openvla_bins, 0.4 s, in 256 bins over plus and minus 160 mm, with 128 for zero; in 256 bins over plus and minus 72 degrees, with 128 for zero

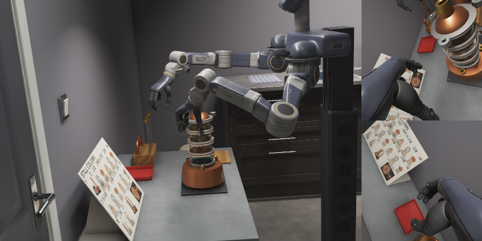R -85 -61 2011, 5 97 23, -83 17 -53, 42, tips 15 18 124, 24 75 125, 6 75 125, -10 40 66, -22 40 60. L 42 40 1707, 8 97 24, 63 14 -76, 96, tips 15 12 123, 24 -106 124, 6 -106 125, -10 -41 66, -21 -39 60. Base. Camera 753, -8 -97 -24

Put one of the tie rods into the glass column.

93 132 192 129 139 131 112 128 128 128 128 128 128 128 128 128 128 128 128 128 128 128 128 128 128 128 128 128 255 128 128 128 128 128 128 128 128 128 128 128 128 128 128 128 128 128 128
